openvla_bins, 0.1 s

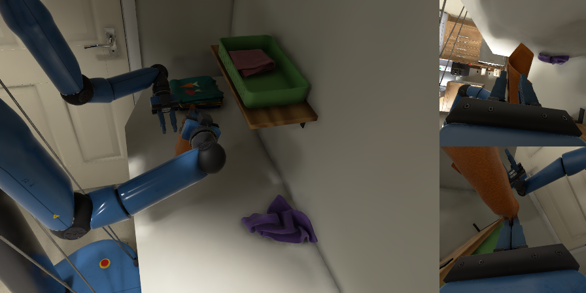R -74 -90 947, -23 -52 82, -89 -23 -39, 6. L -177 -63 1167, 24 92 -30, 95 -16 26, 28. Base. Camera 1759, 7 -71 -70

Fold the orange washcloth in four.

128 128 128 128 128 128 17 128 128 128 128 128 128 75 128 128 128
